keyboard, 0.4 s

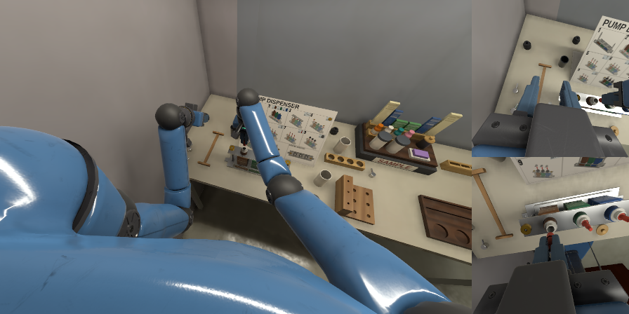R 40 636 480, 0 100 0, 95 0 -30, 8. L -141 531 515, 19 71 68, 96 0 -27, 38. Base. Head 18 58. Camera 1653, 0 85 53, 100 0 0

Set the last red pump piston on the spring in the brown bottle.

R> a1 f6 x3
